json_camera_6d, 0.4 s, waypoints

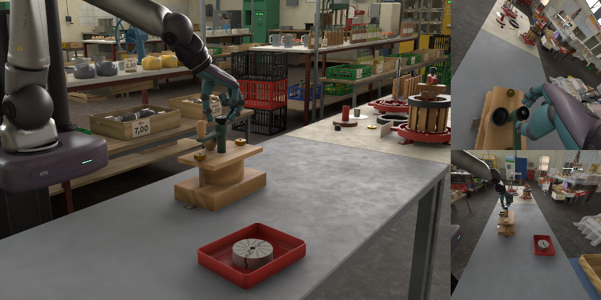R -12 -85 1149, 0 96 28, 92 -11 38, 38, tips 15 20 124, 24 73 125, 6 73 125, -10 40 66, -21 39 60. Base. Camera 446, -1 -96 -28
{"arm": {"position": [-0.012, -0.085, 1.149], "rotation": [-0.400, -0.258, 0.879, 0.916, -0.113, 0.384], "gripper": 0.038, "thumb": [0.015, 0.020, 0.124], "index": [0.024, 0.073, 0.125], "middle": [0.006, 0.073, 0.125], "ring": [-0.010, 0.040, 0.066], "little": [-0.021, 0.039, 0.060]}, "base": [0.000, 0.000, 0.000]}

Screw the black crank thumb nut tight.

{"arm": {"position": [-0.011, -0.086, 1.149], "rotation": [-0.974, -0.060, 0.217, 0.225, -0.276, 0.934], "gripper": 0.038, "thumb": [0.015, 0.020, 0.124], "index": [0.024, 0.073, 0.125], "middle": [0.006, 0.073, 0.125], "ring": [-0.010, 0.040, 0.066], "little": [-0.022, 0.039, 0.059]}, "base": [0.000, 0.000, 0.000]}
